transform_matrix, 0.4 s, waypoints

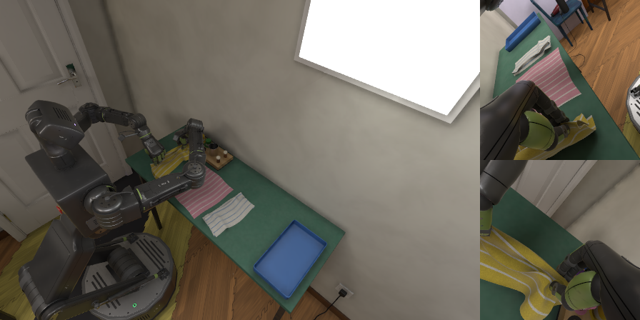R 534 52 92, 0 0 -100, 1 100 0, 0, tips 18 43 122, 20 59 126, 5 53 127, -13 48 122, -28 49 109. L 363 54 96, 0 0 -100, -1 100 0, 0, tips 15 -39 124, 20 -52 126, 5 -48 125, -13 -47 122, -28 -49 109. Base. Camera -48 -836 1076, 53 44 -72, 67 -74 5
right matrix: -1.000 0.006 -0.001 0.534 0.006 1.000 -0.005 0.052 0.001 -0.005 -1.000 0.092; gripper: 0.000; thumb: 0.018 0.043 0.122; index: 0.020 0.059 0.126; middle: 0.005 0.053 0.127; ring: -0.013 0.048 0.122; little: -0.028 0.049 0.109
left matrix: -1.000 -0.006 0.004 0.363 -0.006 1.000 -0.001 0.054 -0.004 -0.001 -1.000 0.096; gripper: 0.000; thumb: 0.015 -0.039 0.124; index: 0.020 -0.052 0.126; middle: 0.005 -0.048 0.125; ring: -0.013 -0.047 0.122; little: -0.028 -0.049 0.109
base: 0.000 0.000 0.000

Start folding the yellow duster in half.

right matrix: -1.000 0.006 -0.001 0.534 0.006 1.000 -0.009 0.052 0.001 -0.009 -1.000 0.092; thumb: 0.017 0.059 0.115; index: 0.020 0.044 0.120; middle: 0.004 0.043 0.121; ring: -0.013 0.050 0.122
left matrix: -1.000 -0.006 0.006 0.364 -0.006 1.000 -0.013 0.054 -0.006 -0.013 -1.000 0.096; thumb: 0.018 -0.061 0.115; index: 0.020 -0.034 0.119; middle: 0.005 -0.042 0.122; ring: -0.013 -0.048 0.122
